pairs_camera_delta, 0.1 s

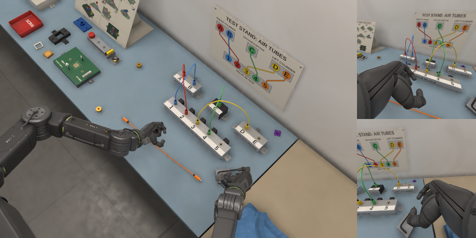R 189 180 1154, -26 -16 95, 92 -35 19, 14, tips 14 21 90, 14 58 91, 5 36 62, -8 34 56, -18 33 50. L -48 68 1222, 69 44 58, -11 85 -51, 14, tips 14 -21 91, 14 -58 92, 5 -36 62, -8 -34 55, -18 -33 50. Base. Camera 1235, -1 -51 -86

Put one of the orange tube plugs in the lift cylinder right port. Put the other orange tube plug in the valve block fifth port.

R: position x=-4 y=+1 z=+4 rotation rx=-2.5 ry=+0.7 rz=-1.6 grip=+1 thumb thumb_x=+1 thumb_y=+0 thumb_z=+0 index index_x=+0 index_y=-1 index_z=+0 middle middle_x=+0 middle_y=+0 middle_z=+0 ring ring_x=+0 ring_y=+0 ring_z=+0 little little_x=+1 little_y=+0 little_z=+0 | L: position x=-6 y=-3 z=+6 rotation rx=+1.0 ry=-1.7 rz=+2.2 grip=-1 thumb thumb_x=+0 thumb_y=+0 thumb_z=+0 index index_x=+0 index_y=+0 index_z=+0 middle middle_x=+0 middle_y=+0 middle_z=+0 ring ring_x=+0 ring_y=+0 ring_z=+0 little little_x=+0 little_y=+0 little_z=+0 | base forward=+0 left=+0 turn_left=+0.0
